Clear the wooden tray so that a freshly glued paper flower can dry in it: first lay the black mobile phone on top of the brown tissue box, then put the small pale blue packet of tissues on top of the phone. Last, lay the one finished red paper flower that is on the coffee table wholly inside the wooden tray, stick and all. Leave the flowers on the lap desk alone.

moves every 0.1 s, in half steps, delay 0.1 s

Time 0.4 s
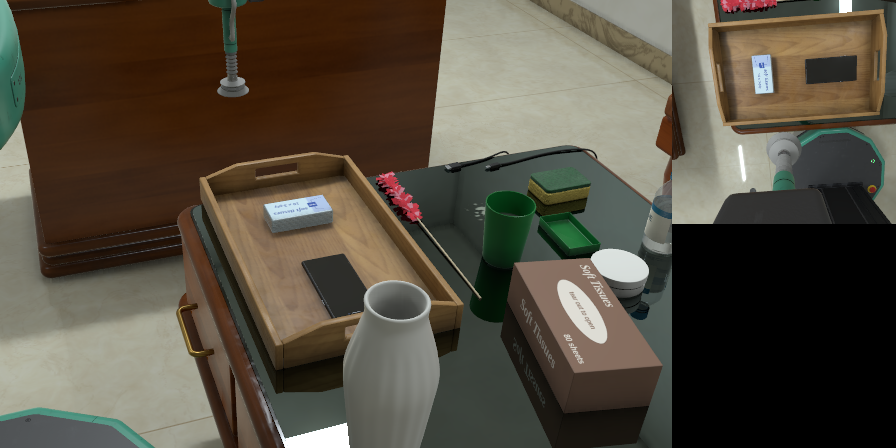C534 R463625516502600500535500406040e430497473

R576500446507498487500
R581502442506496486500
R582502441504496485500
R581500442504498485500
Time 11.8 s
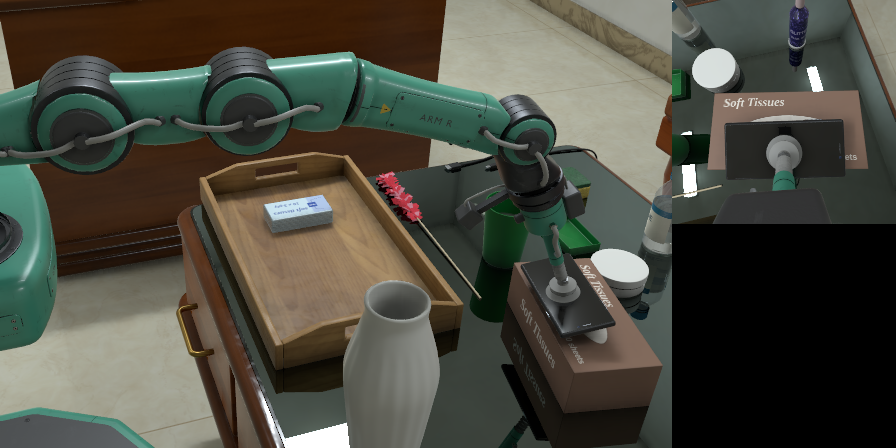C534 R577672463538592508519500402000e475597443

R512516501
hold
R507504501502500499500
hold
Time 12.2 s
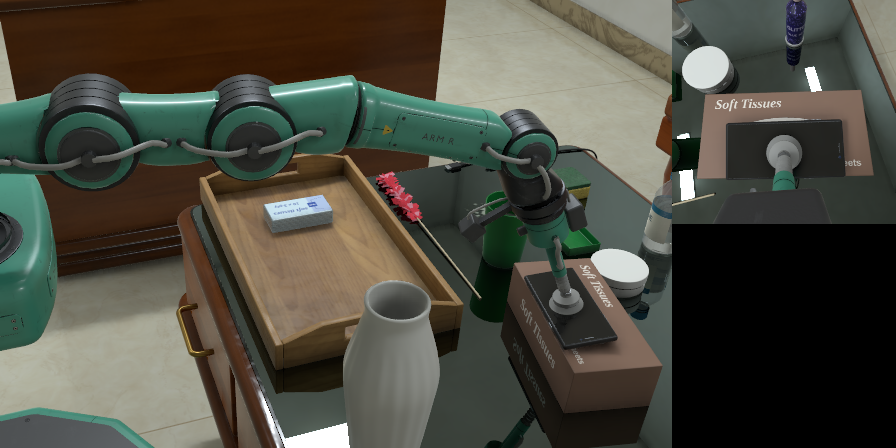C534 R579676462539592507519500402040e475602443

hold
hold
hold
hold
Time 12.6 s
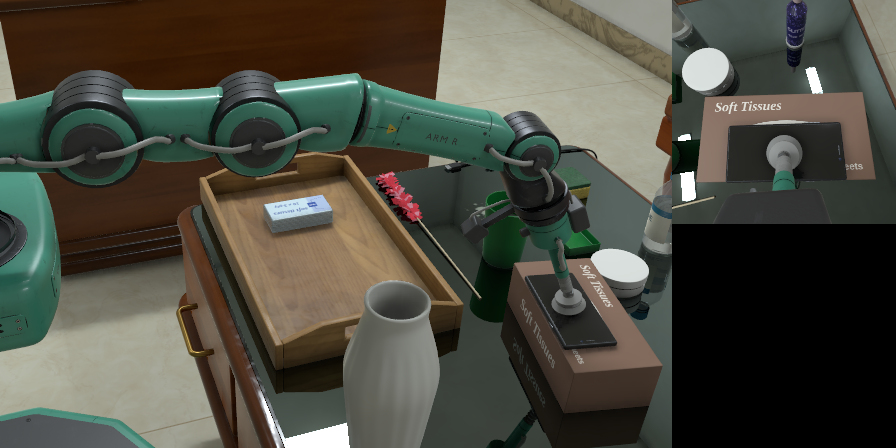C534 R579676463539592508519500402040e475601443

hold
R495478498
R487456502
R469442518500498500500
R445448534499496503500
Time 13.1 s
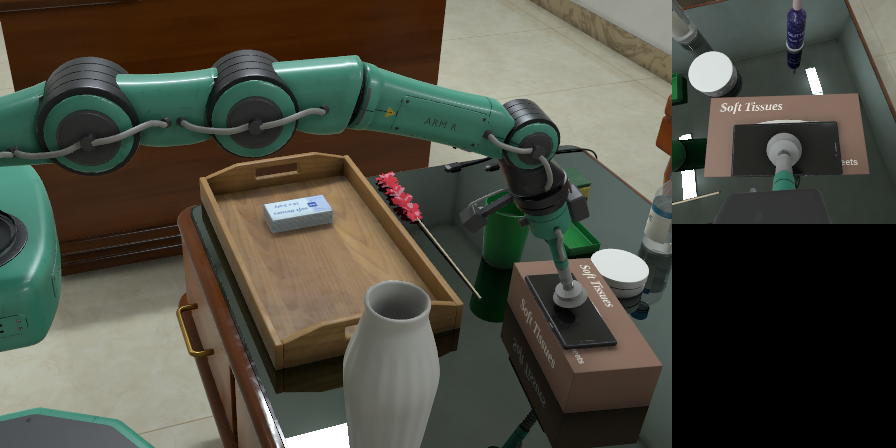C534 R578671463539592508519500402040e474595442

R427464550499496503500
R415486558498496505500
R410500565498494505500
R410500567498494505500
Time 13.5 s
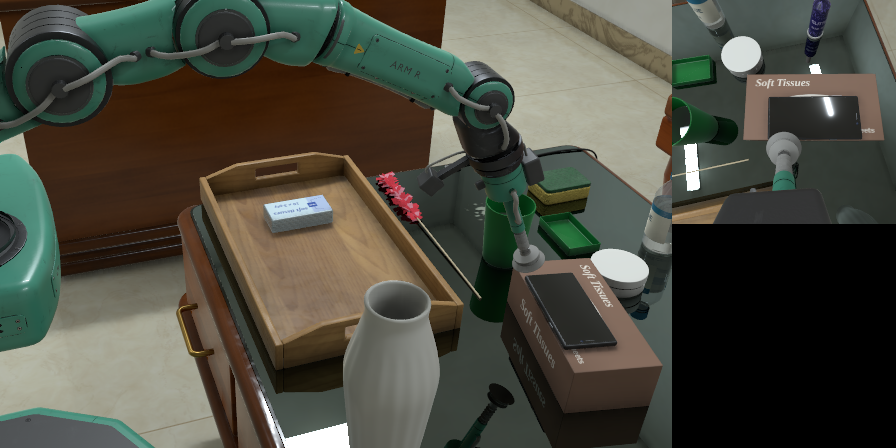C534 R562666474537593508522500402040e467575447

R410498565498494505500
R410498565498494505500
R410500565500494504500
R410502567501494506500
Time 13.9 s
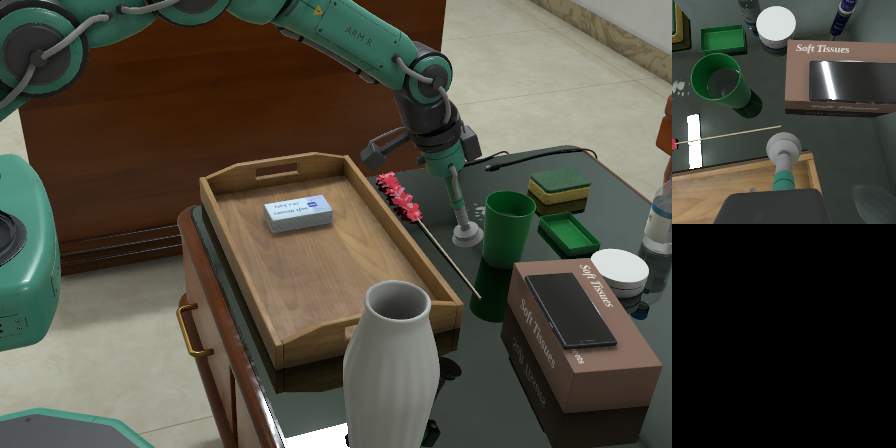C534 R544666488534594508526499403040e458564453

R410504567499494507500
R411506564498494505500
R411510564500494504500
R411512564500496504500
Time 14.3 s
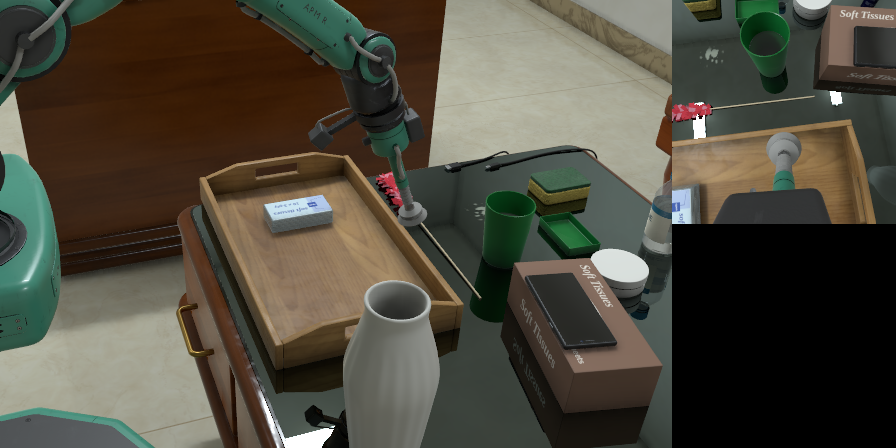C534 R525667502531595509530499405040e449559459

R411518564498496505500
R411520564498494505500
R411522564501494506500
R412524562501494506500
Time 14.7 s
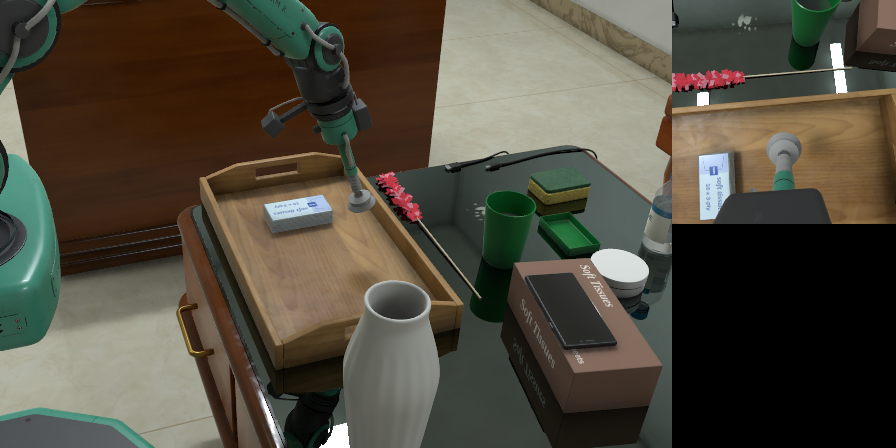C534 R507671516528596508533499406040e442557466

R414526561500494504500
R416528560500494504500
R424526554
R434522546502496504500
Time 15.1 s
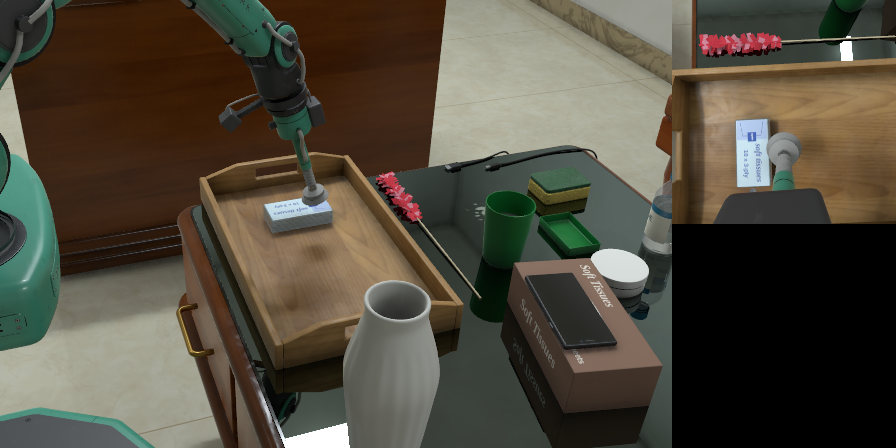C534 R489677529524597509537499407040e436559474

R447518537
R457514530501498502500
R474508515501498502500
hold
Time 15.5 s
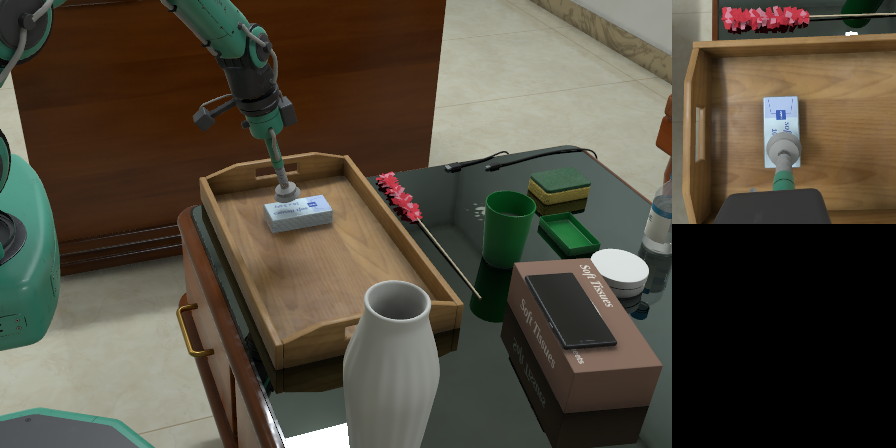C534 R479681537523597509538500408040e431562479

R499498498
hold
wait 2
R499496498
R498494496
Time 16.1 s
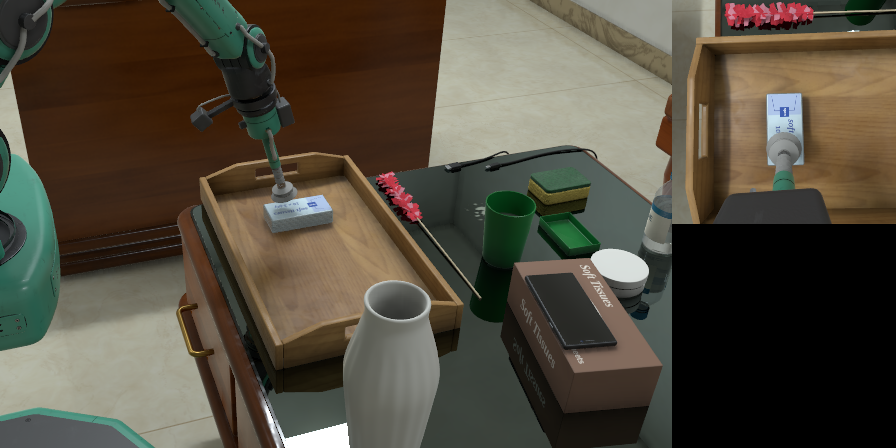C534 R479681537522597510539501408040e431562479

hold
hold
hold
R502520499
R504540500
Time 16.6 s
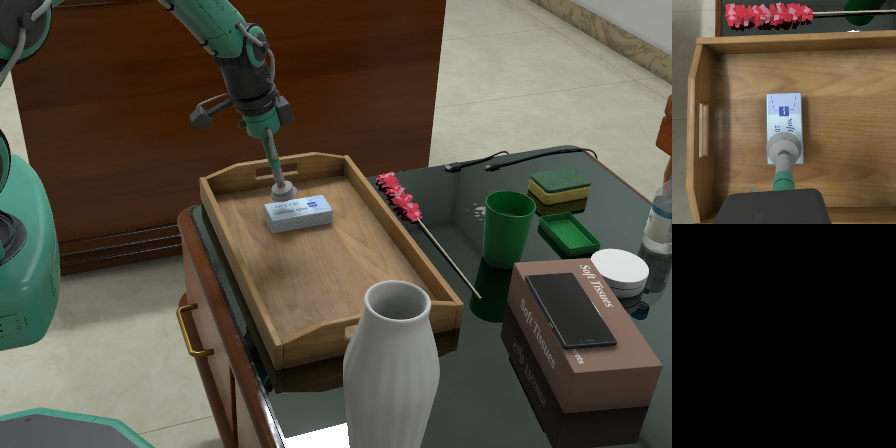C534 R479681537522597510539501408040e431561479

R504544498498500501500
R503530501
hold
R498506496
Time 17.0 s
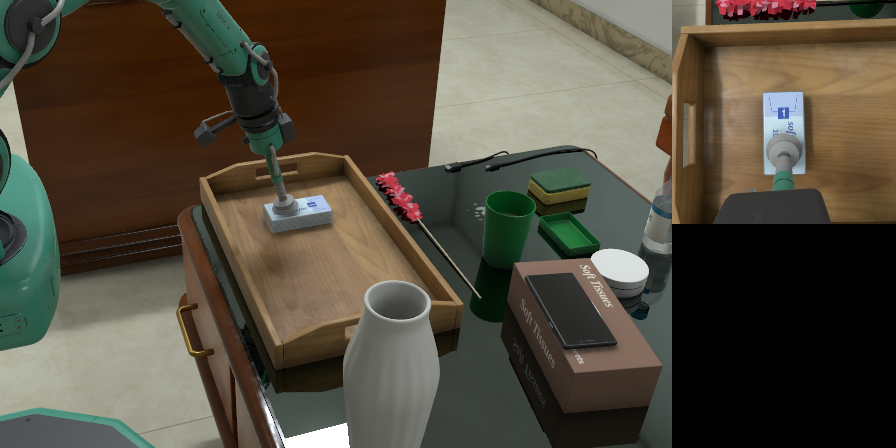C534 R479689537522597509539500408040e433567482

R499500498
R499500498500500500460
hold
hold
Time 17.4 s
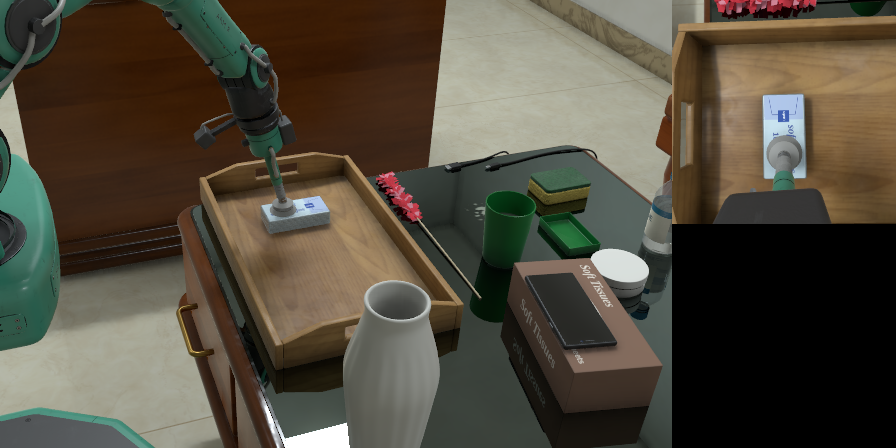C534 R479689537522597509539500408040e433567482

hold
hold
hold
R503500501
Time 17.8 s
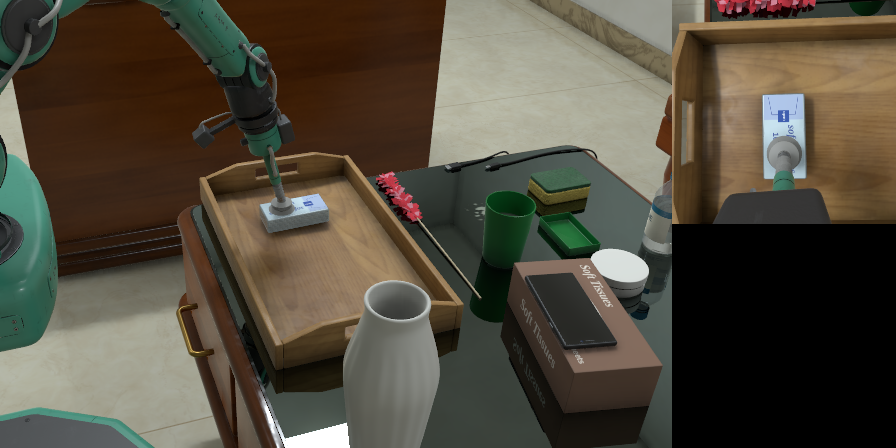C534 R479688536522597509539500408000e433567482

R503488501
R500470500
R499452498
R497438499501500497500
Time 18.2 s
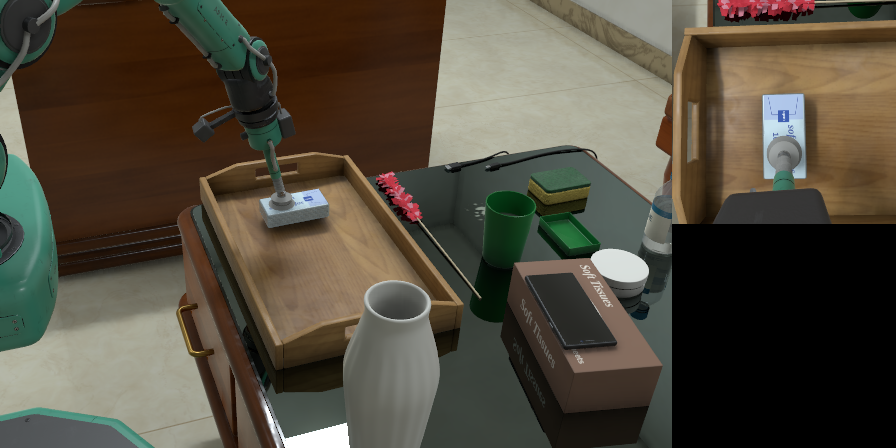C534 R479685536522597509539500408000e433566481

R496434497
R496436497
R497446499
R498456501
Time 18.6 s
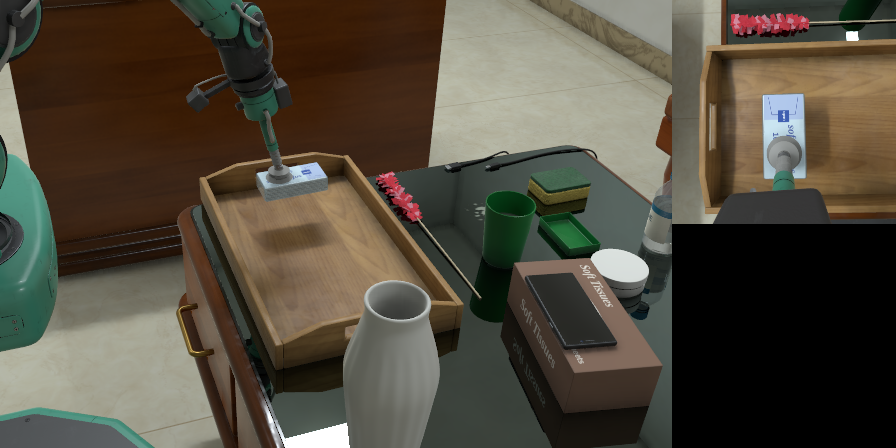C534 R478671536522597510539500408000e429557477

R500476500
R502490499
hold
hold
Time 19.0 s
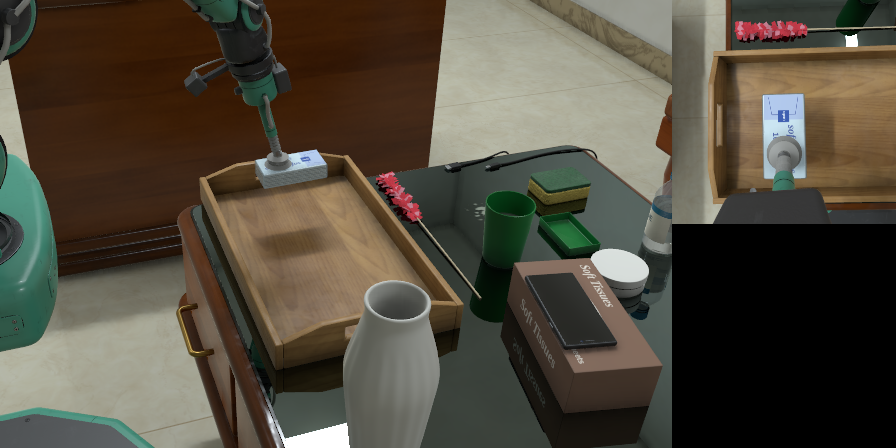C534 R477666536522597509539500408000e428554475

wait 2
R501504502501500497500
R504506503
R504504503
hold
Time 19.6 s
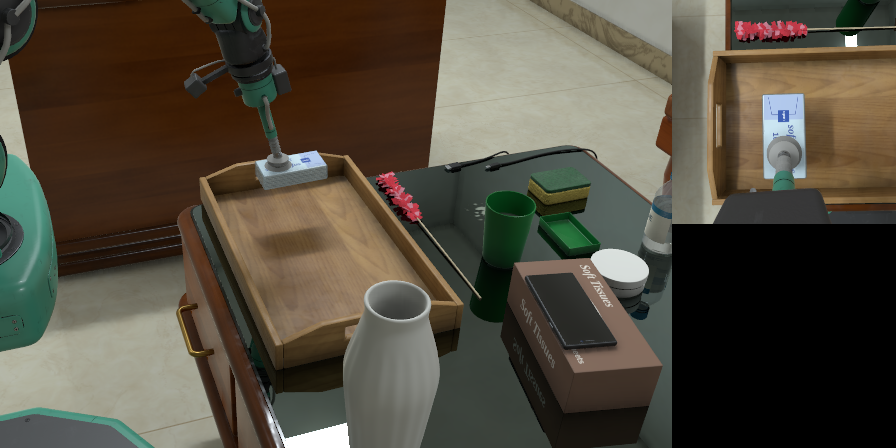C534 R477667536522597509539500408000e428555475

hold
hold
R526494480501502497500
R552486461501504497500
R574482443503504496500
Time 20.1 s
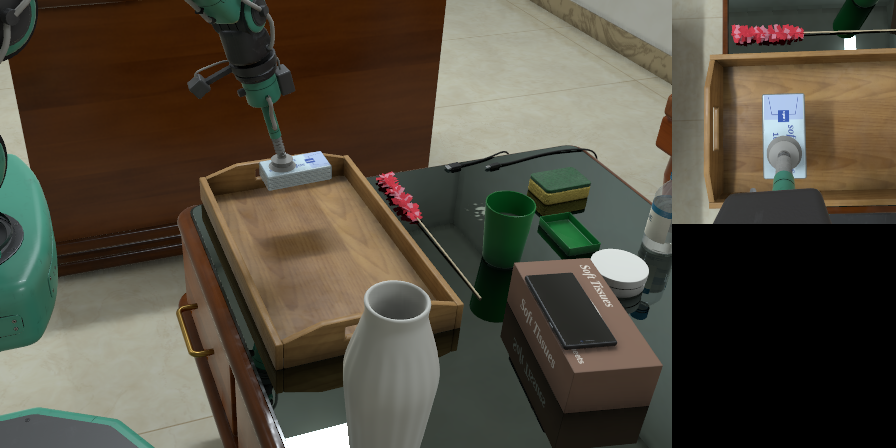C534 R481666533523597509538500407000e428554475

R583480438503506496500
R588482434500506496500
R587484432500506496500
R587490432500506496500
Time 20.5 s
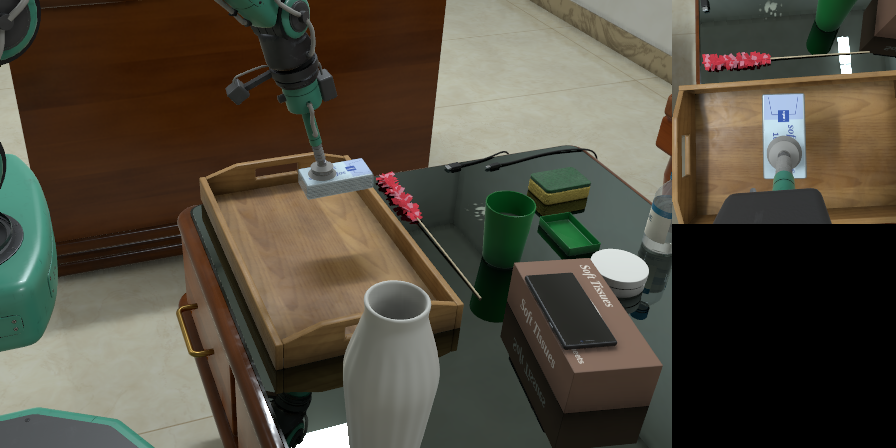C534 R497662520524597509535500406000e434552468

R588490434500506496500
R589496431500506496500
R590498433502506495500
R589500431502504495500
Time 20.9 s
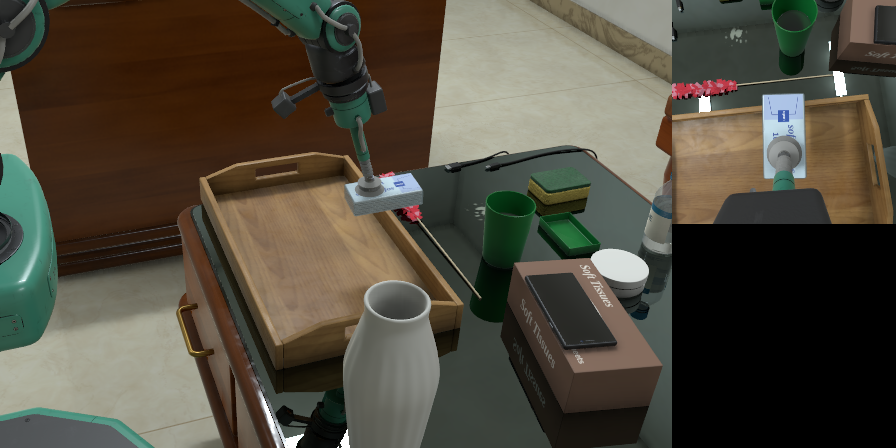C534 R515661506526596509531500405000e442553461

R589500431502504495500
R589502431500506496500
R588502434500506496500
R590500433501506493500
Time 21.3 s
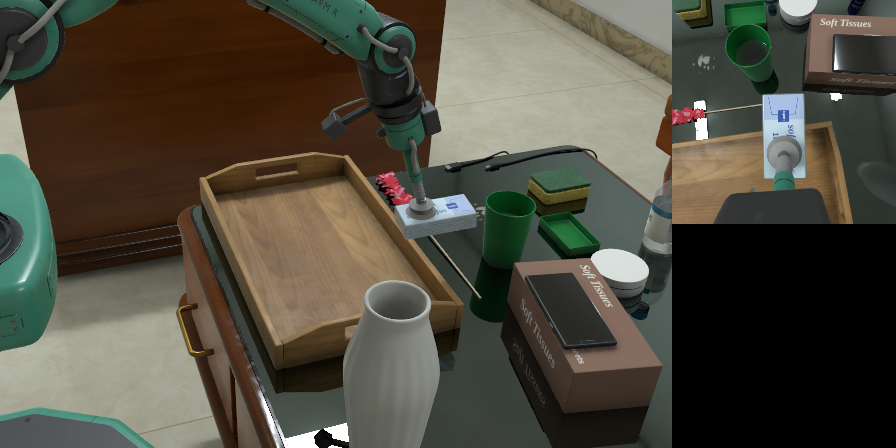C534 R533661492528596508527501404000e451558456

R589500431501506493500
R588502430502506495500
R589502431502506495500
R590502433502506495500
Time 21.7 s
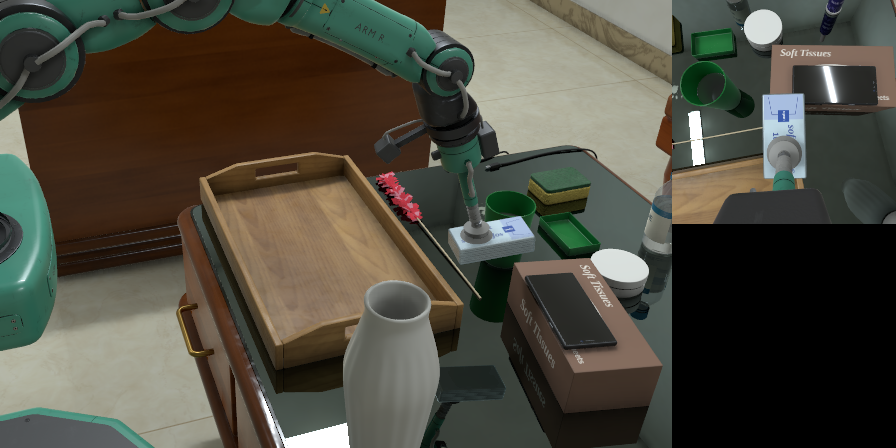C534 R551661478531595508523501403000e460565450

R586504435
R578512441500504496500
R570522452502504495500
R553534467
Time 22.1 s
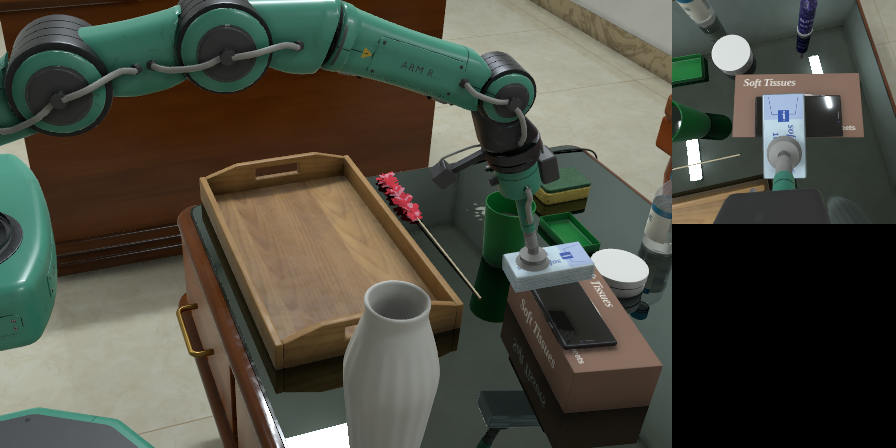C534 R567662465532594508520501402000e469578444

R537542479500502496500
R521538492
R513528498500502500530
R509516500
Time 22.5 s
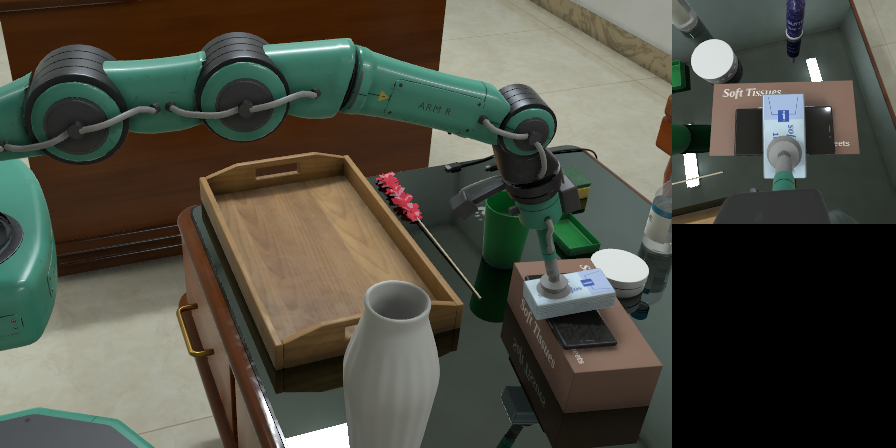C534 R573669461534594507519501402000e474590442

R507508501500500500500
R504502500
hold
hold
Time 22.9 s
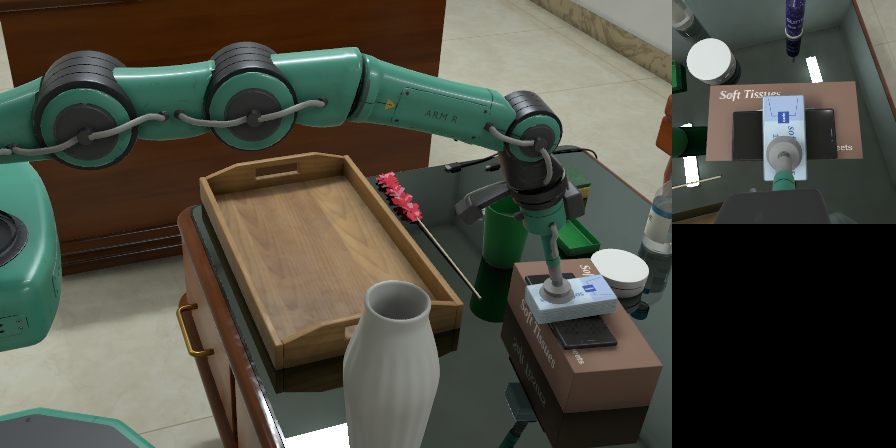C534 R574671461533594507519501402040e474593442

hold
hold
hold
hold
